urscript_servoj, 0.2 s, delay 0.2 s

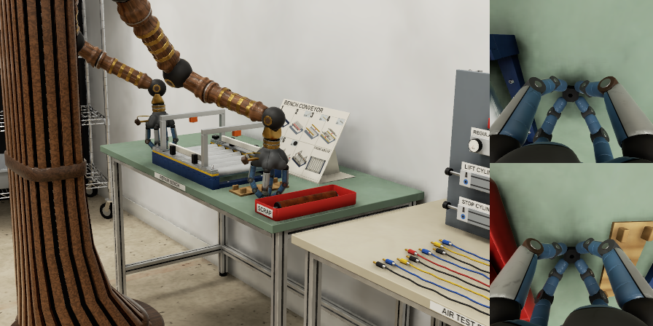R joints -33 45 107 86 -42 -81 -112, 546 -419 820, 0 12 -99, 71 70 8, 28, tips 0 -25 178, 26 0 179, 0 23 179, -22 0 179. L joints 72 59 -121 88 63 -59 -15, 548 386 820, 0 -12 -99, -71 70 -9, 30, tips 0 22 178, 24 0 179, -1 -27 179, -25 0 178. Torso joints 582. Base. Camera -933 -2466 1568, 54 80 -24, 83 -56 0
servoj([-0.5764, 0.7887, 1.8712, 1.5072, -0.7253, -1.4219, -1.9532]) # right
rq_move(218) # right
set_thumb([0.000, -0.025, 0.178]) # right
set_index([0.026, 0.000, 0.179]) # right
set_middle([0.000, 0.023, 0.179]) # right
set_ring([-0.022, 0.000, 0.179]) # right
servoj([1.2643, 1.0309, -2.1090, 1.5412, 1.0909, -1.0315, -0.2629]) # left
rq_move(216) # left
set_thumb([0.000, 0.022, 0.178]) # left
set_index([0.024, 0.000, 0.179]) # left
set_middle([-0.001, -0.027, 0.179]) # left
set_ring([-0.025, 0.000, 0.178]) # left
set_torso([0.582])
set_base([0.000, 0.000, 0.0000])

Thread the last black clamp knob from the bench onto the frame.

servoj([-0.5916, 0.8007, 1.8657, 1.5572, -0.7256, -1.4658, -1.9669]) # right
rq_move(240) # right
set_thumb([0.000, -0.015, 0.174]) # right
set_index([0.011, 0.000, 0.171]) # right
set_middle([-0.001, 0.007, 0.170]) # right
set_ring([-0.007, 0.000, 0.171]) # right
servoj([1.2786, 1.0473, -2.1044, 1.5780, 1.0955, -1.0485, -0.2528]) # left
rq_move(239) # left
set_thumb([0.000, 0.015, 0.175]) # left
set_index([0.011, 0.000, 0.174]) # left
set_middle([0.000, -0.015, 0.174]) # left
set_ring([-0.015, 0.000, 0.174]) # left
set_base([0.000, 0.000, 0.0003])
